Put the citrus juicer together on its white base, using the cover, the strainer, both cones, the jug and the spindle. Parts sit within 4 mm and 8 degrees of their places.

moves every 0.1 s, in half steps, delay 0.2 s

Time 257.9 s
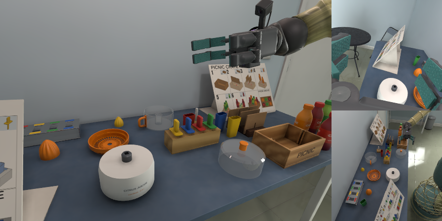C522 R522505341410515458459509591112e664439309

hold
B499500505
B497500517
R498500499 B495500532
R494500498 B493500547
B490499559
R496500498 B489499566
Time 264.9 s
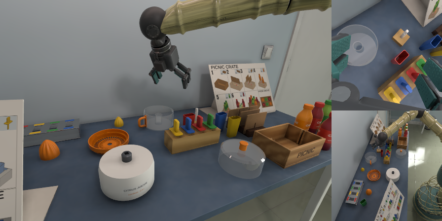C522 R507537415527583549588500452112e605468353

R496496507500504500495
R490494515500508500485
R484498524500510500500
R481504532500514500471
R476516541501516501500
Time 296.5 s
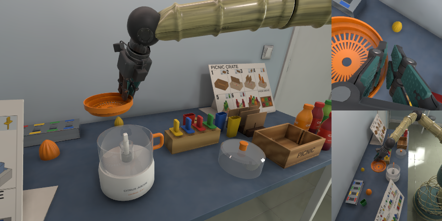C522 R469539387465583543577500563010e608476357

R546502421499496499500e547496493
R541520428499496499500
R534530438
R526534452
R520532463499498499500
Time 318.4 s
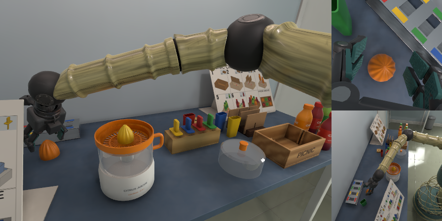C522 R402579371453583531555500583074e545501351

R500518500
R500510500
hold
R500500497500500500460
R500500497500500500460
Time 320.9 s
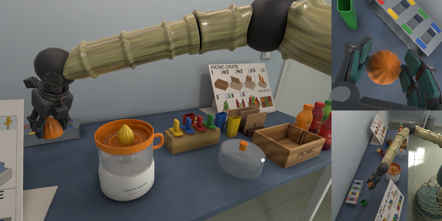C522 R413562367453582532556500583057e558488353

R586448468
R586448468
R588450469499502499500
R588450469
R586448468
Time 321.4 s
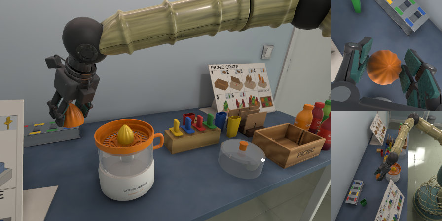C522 R436547359452582532555500583057e581476355

R586448468
R585456469
R577468472
R567488476e564498496
R554506481
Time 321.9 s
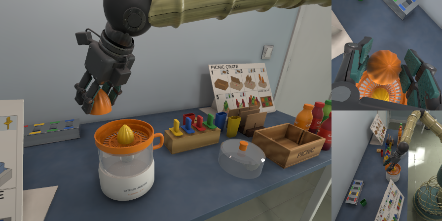C522 R460534351453582532556500583057e604467353

R540522486
R527532490
R516542493
R507542496
R501534499
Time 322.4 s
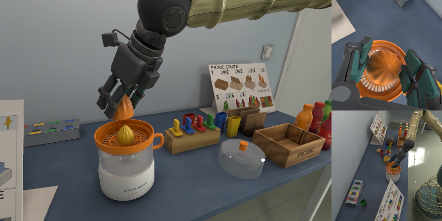C522 R473536346453582532556500583057e616468353

R500522500
R500510500
hold
hold
hold
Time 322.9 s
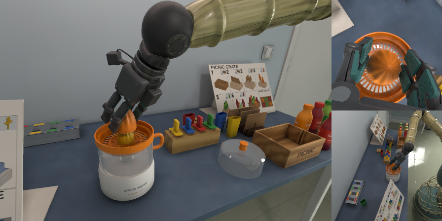C522 R474544346453582532556500583057e616470354

R499502499
R499506499
R500508500
R500508500
R501510499
R500512497
R499512499
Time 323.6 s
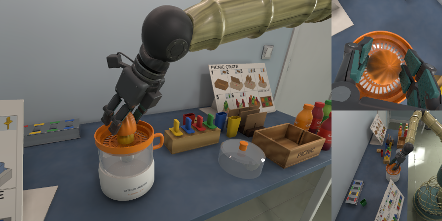C522 R474545346453582532556500583057e615471354

R500510500
R500510500
R500512500
R500512500
R499512499
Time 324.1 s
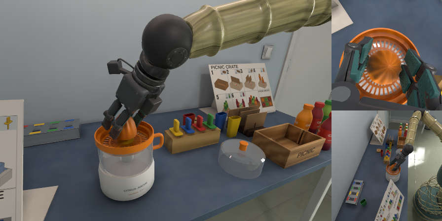C522 R474548346453582532556500583057e615472355

R499510499
R500510500
R500510500
R500508500
R500508500
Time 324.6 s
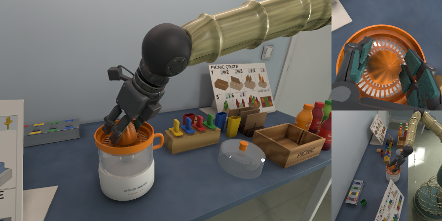C522 R474552346453583532556500583057e614474356

R500500500
hold
R497500500
hold
hold
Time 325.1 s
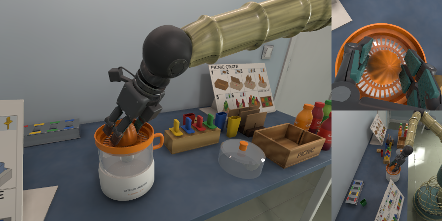C522 R474552346453582532556500583057e614474356

R500500500
R500500500500500500515
hold
hold
hold
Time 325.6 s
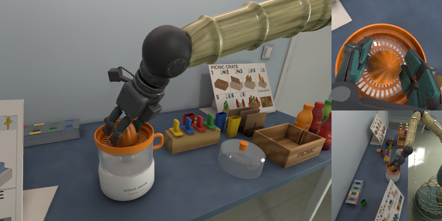C522 R474552346453583532556500583057e614474356

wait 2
R500492500
R500480500
R499466499
R501454499
R506444500500502500500
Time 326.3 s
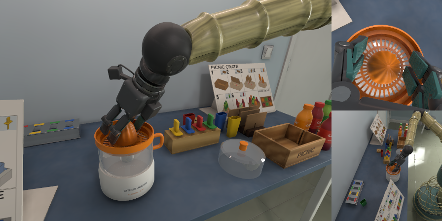C522 R474550346453582532556500583072e614473355

R514440503500504500500
R525444506499506499500
R538450510499508499497
R556468515499512499500
R571486517499516499495e565504489
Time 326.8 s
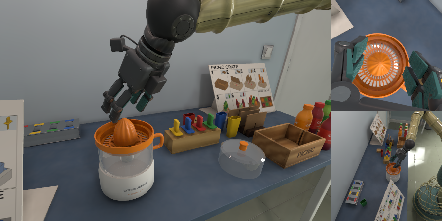C522 R477536346454583533558500581072e620466351

R583506522499518499500
R592518525499520499500
R600524525499522499500
R602526523499524499496
R600528525499522499500e579530481
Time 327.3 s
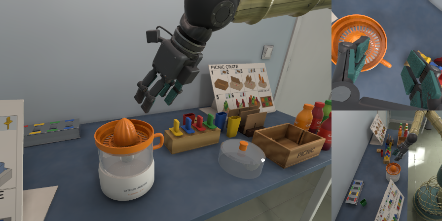C522 R497533352460583538570501572066e638467348

R599528526499522496500e581536482
R600528525499524496500
R600528525499524499495
R602528526499522499500
R602528526497522497500
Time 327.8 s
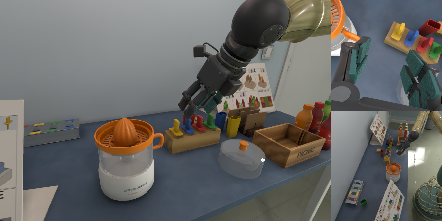C522 R525541359469584544583501556062e661476342

R596530523499522496500
R589532522500522497497
R579534520500518497500
R566534516499514499500e545546475
R549532513499512499500e533536482
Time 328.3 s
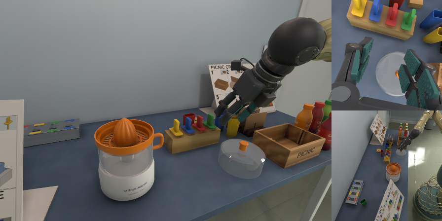C522 R551549366479585548593501538054e683487333

R534526509500508497500e520526489
R518518504500506497500
R508516500
hold
hold
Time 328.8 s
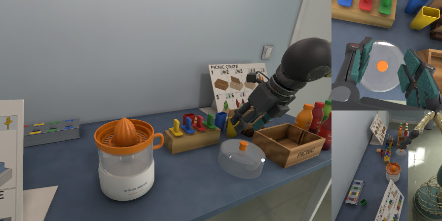C522 R564557369485586549596500529054e692496328

hold
hold
R499506501500500500495
R499516501500500500491
R499528501
R497538500
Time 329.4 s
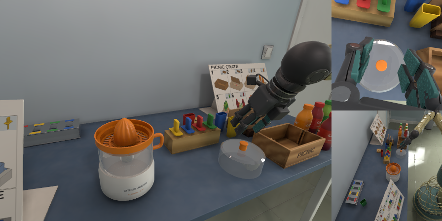C522 R564558369485586549596500528051e692497328

R499540499
R499538499
R500530500
R499520499
R499512499
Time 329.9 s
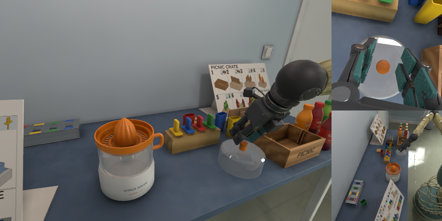C522 R564568369485586549596500528045e690499330

hold
R500502500
R500500500500500500460
R499500499500500500460
R499500499500500500460
